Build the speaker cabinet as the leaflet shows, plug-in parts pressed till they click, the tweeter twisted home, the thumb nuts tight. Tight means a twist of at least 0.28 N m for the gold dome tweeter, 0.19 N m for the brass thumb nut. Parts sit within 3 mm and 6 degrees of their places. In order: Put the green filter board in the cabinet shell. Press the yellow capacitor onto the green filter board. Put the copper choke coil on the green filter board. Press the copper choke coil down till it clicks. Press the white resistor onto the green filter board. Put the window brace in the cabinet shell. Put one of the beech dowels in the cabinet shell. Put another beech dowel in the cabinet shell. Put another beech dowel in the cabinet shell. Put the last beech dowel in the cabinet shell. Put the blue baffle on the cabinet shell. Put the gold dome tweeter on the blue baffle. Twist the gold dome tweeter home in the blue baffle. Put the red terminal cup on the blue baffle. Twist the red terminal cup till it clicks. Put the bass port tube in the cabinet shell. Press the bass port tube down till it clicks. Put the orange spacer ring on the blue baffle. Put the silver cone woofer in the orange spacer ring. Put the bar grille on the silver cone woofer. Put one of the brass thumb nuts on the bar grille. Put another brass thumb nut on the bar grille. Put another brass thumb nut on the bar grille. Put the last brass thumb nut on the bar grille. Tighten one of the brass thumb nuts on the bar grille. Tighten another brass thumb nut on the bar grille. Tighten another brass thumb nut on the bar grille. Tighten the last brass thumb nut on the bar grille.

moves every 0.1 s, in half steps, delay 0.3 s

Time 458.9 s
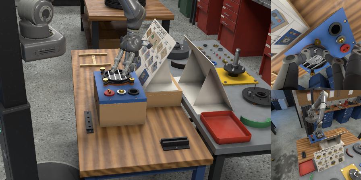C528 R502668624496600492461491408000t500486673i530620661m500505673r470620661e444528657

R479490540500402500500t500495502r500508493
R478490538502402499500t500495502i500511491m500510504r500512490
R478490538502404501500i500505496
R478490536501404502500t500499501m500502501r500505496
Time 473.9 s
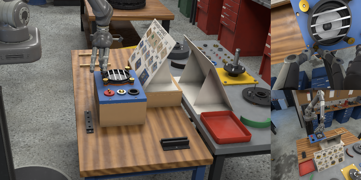C528 R467672645500600495503495400007t500484676i530624657m500514679r470624657e405526652

R500500500500388500500
R499500498500388500500
R499498498500388500500
R501500498502386501500
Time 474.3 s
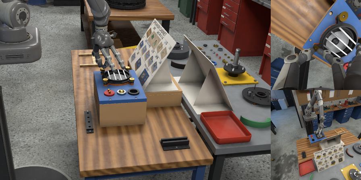C528 R467673645503600497579496439007t500484676i530624657m500514679r470624657e412520640

R501500498502386501500
R501500498500388500500
R500500500500388500500
R500500500500388500500
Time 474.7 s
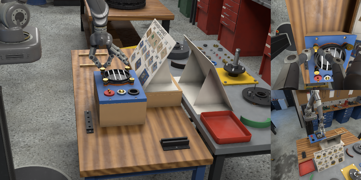C528 R467673645505600500599495512007t500484676i530624657m500514679r470624657e419517629

R501500498500388500500
R501500498500388500500
R502500499501386502500e525506465
R502500499501386502500
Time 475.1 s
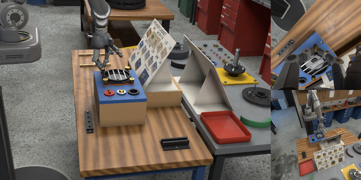C528 R467673645502600503554496584007t500484676i530624657m500514679r470624657e425516618

R501500502500386500500
R500500500500388500500
R500500500500388500500
R501500502500396500500
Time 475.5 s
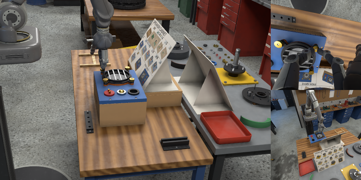C528 R467673644498600504459496591007t500484676i530624657m500514679r470624657e431517610

R500502500500436500500
R500500500500478500500
hold
hold
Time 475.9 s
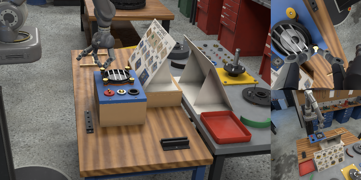C528 R467673644496600501404496529007t500484676i530624657m500514679r470624657e436520603

R500510500
R500516500500510500500
R500512500500550500500
R499508498500594500500
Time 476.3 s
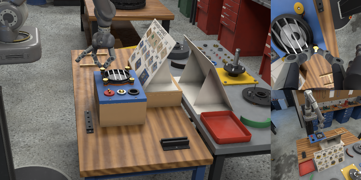C528 R467673644496600501402496519007t500484676i530624657m500514679r470624657e436520603

R500508500500614500500t500499500
R500508500500618500500
R499506498500618500500m500499500
R499506498500616500500
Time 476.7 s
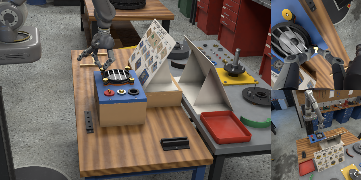C528 R467674644496600502416496553007t500484676i530624657m500514678r470624657e435520606

R499508498500616500500e475496547
R499506498500616500500
R499506498500616500500m500499500
R499506498498618501500t500498501
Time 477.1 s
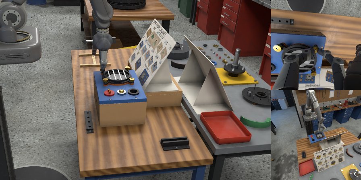C528 R467674645500600504489496599007t500484676i530624657m500514678r470624657e430518613

R499506498498618501500
R499508498500618500500
R498508499500616500500
R498508499499616502500
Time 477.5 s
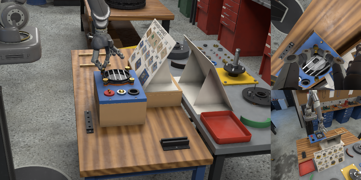C528 R467674645503600503570496571007t500484676i530624657m500515678r470624657e424517623

R498508499499616502500
R498508499498616501500
R498508499498618501500e467526564
R498508499500618500500m500499500e467530564
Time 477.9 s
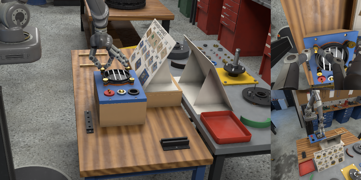C528 R467674645504600500599496490007t500484676i530624657m500514678r470624657e417519634

R498508499500616500500e470532559
R498508499498616501500e474536558
R498508501498618501500e475540556
R498508501500618500500m500499501e476542553
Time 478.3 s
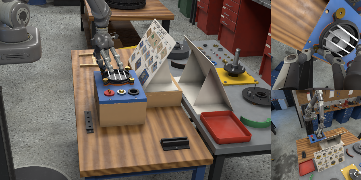C528 R467674645502600497555496416007t500484676i530624657m500514678r470624657e410523646

R498508501500616500500
R500508500501616502500
R500508500501616502500
R500506500498608501500
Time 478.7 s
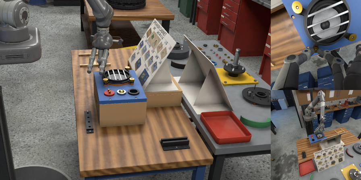C528 R467674645499600496469496405007t500484676i530624657m500514678r470624657e404531658

R500498500498562501500
R500492500500506500500
R500492500502448499500m500501500
R500494500502404499500t500501500
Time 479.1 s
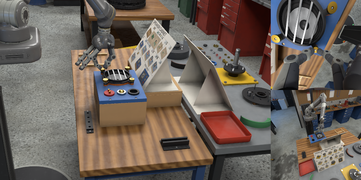C528 R467674644496600498408495462007t500483676i530624657m500513678r470624657e399540667

R498498501500388500500
R498500501500386500500
R500500500500386500500
R500498500500386500500
